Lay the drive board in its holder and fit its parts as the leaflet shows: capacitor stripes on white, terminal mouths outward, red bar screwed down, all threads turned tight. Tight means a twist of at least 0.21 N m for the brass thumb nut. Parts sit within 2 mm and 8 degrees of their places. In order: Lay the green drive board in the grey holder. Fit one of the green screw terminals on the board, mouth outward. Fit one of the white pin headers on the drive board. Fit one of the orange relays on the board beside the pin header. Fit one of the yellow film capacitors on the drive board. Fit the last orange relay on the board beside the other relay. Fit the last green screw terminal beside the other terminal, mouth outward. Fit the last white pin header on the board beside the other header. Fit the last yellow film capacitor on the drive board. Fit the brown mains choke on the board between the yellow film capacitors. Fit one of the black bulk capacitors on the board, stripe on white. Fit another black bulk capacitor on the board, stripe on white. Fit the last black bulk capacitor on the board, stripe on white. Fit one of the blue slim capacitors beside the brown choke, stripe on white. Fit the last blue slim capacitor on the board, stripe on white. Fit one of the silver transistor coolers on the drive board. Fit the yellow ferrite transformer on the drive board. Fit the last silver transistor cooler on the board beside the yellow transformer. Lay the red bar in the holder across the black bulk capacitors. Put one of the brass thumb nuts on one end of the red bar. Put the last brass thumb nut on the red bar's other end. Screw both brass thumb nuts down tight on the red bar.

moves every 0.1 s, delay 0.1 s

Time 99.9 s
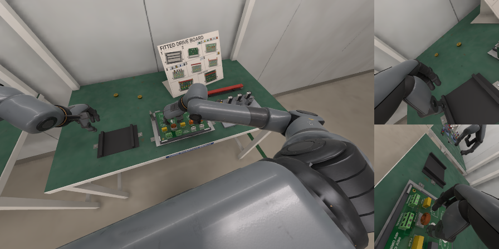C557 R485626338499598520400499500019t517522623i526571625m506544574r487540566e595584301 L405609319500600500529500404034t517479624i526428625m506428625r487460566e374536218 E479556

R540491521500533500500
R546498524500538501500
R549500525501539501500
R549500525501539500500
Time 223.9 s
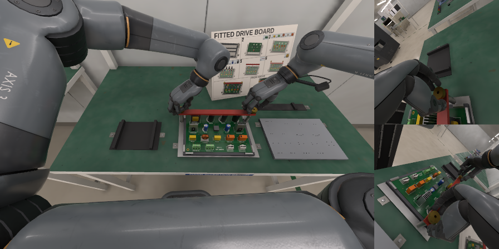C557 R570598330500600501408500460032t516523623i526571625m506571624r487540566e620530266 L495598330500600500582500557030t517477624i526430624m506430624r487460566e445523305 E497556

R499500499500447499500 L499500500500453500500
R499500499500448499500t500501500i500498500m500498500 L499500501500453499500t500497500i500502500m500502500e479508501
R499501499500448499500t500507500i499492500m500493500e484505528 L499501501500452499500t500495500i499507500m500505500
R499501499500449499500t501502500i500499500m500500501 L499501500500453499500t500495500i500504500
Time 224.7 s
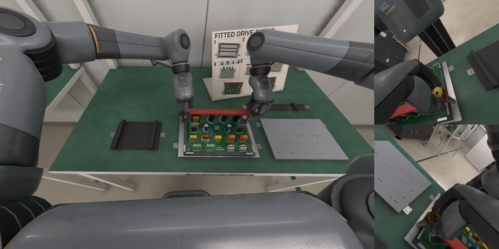C557 R570598330499600500519500402019t517529623i525567624m506563623r487540564e612535284 L495598331500600500473500596023t517472623i525432625m506433625r487460566e428528304 E497556

R501500499500539500500t504530488i499482494m500489496r500500497e507495489 L501500499500535500500t503476492i499513496m500512495
R501500499500549500500r500500497 L501500499500545500500t502478492i499513496r500500497
R501500499500553500500r500500497 L501499499501548500500t502475490i499514495m500512494r500500497e531492502
R501500499500554501500t506530488 L500499498501549501500t503472489i499516495m500514494r500500497
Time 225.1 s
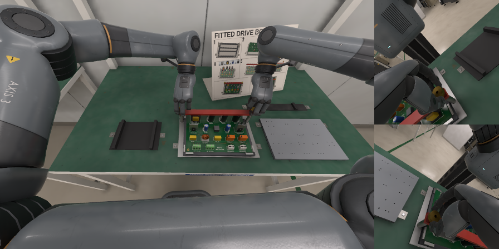C557 R570598330500600501460501408018t515530623i525566624m506562623r487540561e616533277 L495598331501600500529500596019t517470623i525434625m506435624r487460563e440526306 E497556

R500500499500554501500r500501497 L500499498501549501500t503471488i499517494r500500497
R500500500500554501500 L500499498500549501500r500500497
R500500500500554501500 L500499498500549501500m500514494
R500500499500552501500t505523492i499487496m500492497r500501499 L500499498501547500500t502477492i499512497m500510496e505479493
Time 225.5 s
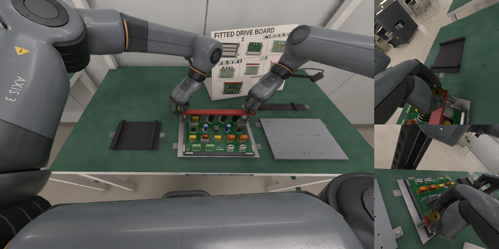C557 R570598330500600500406501466018t516530623i525566624m506562623r487541557e622529260 L495598330500600500586500552018t517470623i525434624m506436624r487460559e446521304 E497556

R499500500500544501500t501508498i500495499m500497499r500500501 L500499499501541500500t501492498i500504499m500504499r500500501
R499500500500532501500t499500500i500501500m500501500 L499499499500530501500t500501500i500499500m500499500
R499500500500506500500t499499500m500502500 L499499500500505500500t500501500
R499500500500480500500t500499500i500502500m500502500 L500500500500481500500t499501500i500499500m500498500
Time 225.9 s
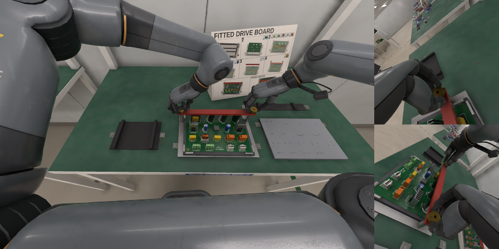C557 R570598330500600500402500520022t515527623i525567624m506563623r487541558e623526250 L495598330500600500600500503022t518472623i525432625m506434624r487460559e446516303 E497556

R499500501500461500500t501499500i500502500m500502500 L500500501499465500500t499501500i500498500m500498500
R499499500500451500500t500498499i500503500m500503500e492510542 L500499501500456499500t500502500i500496500m500497500
R499499500500448500500i500501500 L499499501500453499500t500503500
R499499500500447499500 L498500500499452500500i500499500m500498500r500500502
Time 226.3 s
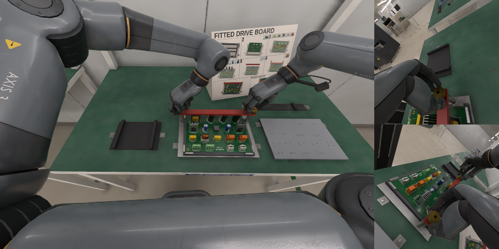C557 R570598330500600501408500461026t515525623i526570624m506566623r487541558e620530265 L495598330500600501583499556027t517474623i526429625m506432624r487460560e445523305 E497556

R499500499500447499500t501498500m500502500r500499503 L499500500500452500500t500502500i500501500m500498500r500500504
R499500499500447499500t502501501i500498500m500500501r500499509e483507533 L500500501500452499500t500497500i500503500m500502500r500500507e478508501
R500500499500447499500t502506501i500496500m500498501 L500501501500452499500t500495500i500505500m500505500r500500505
R500500499500448499500t501508501i500496500m500497501r500500505 L499502500500453499500i500505500
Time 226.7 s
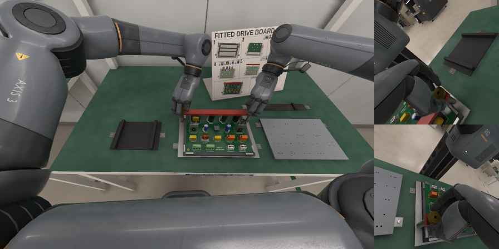C557 R570598330499600501464500407027t516524623i525569624m506568624r487540564e614534280 L495598330500600500523500597027t517475623i526431625m506432624r487460565e436527306 E497556

R499500499500456499500t500501500i500496500m500496500 L499501500500460499500t500496500i500501500m500505500
R499500499500466499500t500498500i500501500m500496500e492500511 L499500500500470499500t501500500i500501500m500501500
R499500499500480499500t500508498i500497499m500498499 L500500500500483499500t502488497i499507498m500505498r500500499
Rt502521494i499491497m500494497r500500497 Lt503476492i499514496m500511495r500500497
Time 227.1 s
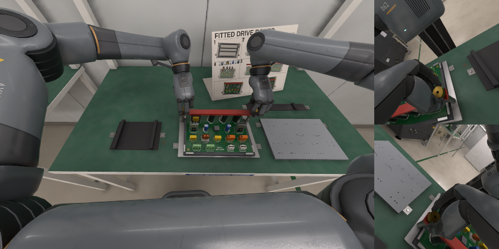C557 R570598329499600500523500403023t517525624i525567625m506563624r487540567e611535284 L495598331500600500470500595022t516473624i525432625m506435625r487460566e426528304 E497556

Rt503531489i499485496m500490495 L500500500t503475491m500511495
Rt502525491i499487496m500492496r500500497 Lt503478493m500511496r500500497
R501499499500502500500t504529489i499484495m500490495r500500497 L500499499500502500500r500500497
R501499499500513500500t505531487i499483494m500488495r500500497 L500499499501513500500r500500497
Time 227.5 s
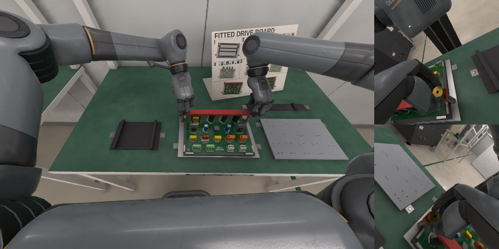C557 R569599330500600500525500403018t516529623i525566624m506562623r487540564e611535284 L495598331500600500468500595019t516470623i525433625m506436624r487460563e426528304 E497556

R502499500500527499500r500500497 L500499498501525500500r500500497
R502499500500540499500r500500497 L500499498500536500500
R502499500500549500500m500489495 L500499498500544501500m500510496r500499497e532494504
R502499500500553501500t506530488r500501497 L500499498501548501500t504475491i499513496m500511495
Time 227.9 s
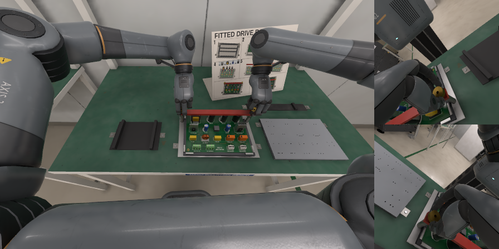C557 R570599330501600500479500402017t515530623i525566624m506562623r487540560e614535280 L495598330501600500511500599019t516471623i525434624m506436624r487460559e437527305 E497556

R502499499500553501500t506529489i499484495m500490496e516491469 L500499498501548501500t504473490i499515496m500512495
R502499499500553500500t507528489 L500499498500548501500t504470488i499516495m500513494r500499499
R501499499500554500500t507527490r500501499 L499499498500548501500
R501499499501554500500i499485495m500491496 L499499499501548501500t504471489i499515495m500512495r500499499
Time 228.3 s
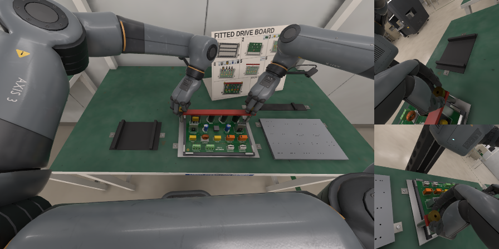C557 R570599330501600500415501447018t516530623i525567624m506562623r487541557e620531265 L495598330500600500575500566018t517471623i525434625m506437624r487458557e445522305 E497556

R501499498501552500500t504520493i499488496m500493497 L499499499501547500500t503478492i499511496m500509496
R500499499500544501500t501507498i500496499m500498499 L499499499501540500500t501493498i500504499m500503499e500481493
R499499499500532501500t499500500i500501500m500501500r500499501 L499499499500528501500t500501500i500499500m500499500r500501501
R499499499500506501500t500499500m500501500 L500499500500504500500t500501500i500499500
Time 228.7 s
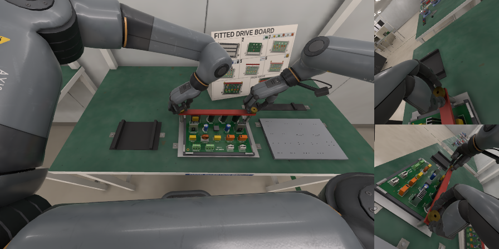C557 R570599331501600499401501515020t516528623i525567624m506562623r487542557e623526250 L495598330500600501600500507020t517472623i525434625m506437624r486458557e446516303 E497556

R499499499500480500500t500499500i500502500m500502500 L500499500500481499500t499501500i500498500m500498500
R499499500500462500500t501499500i500502500m500502500 L500499501500465500500t500502500i500498500m500498500
R500499500500452500500t501496500i500505500m500505500r500500501e492510540 L500499501500455500500t500504500i500496500m500495500r500500501
R500499500500448500500t501496499i500503500m500506500r500499505 L500500500499452499500i500498500r500501505
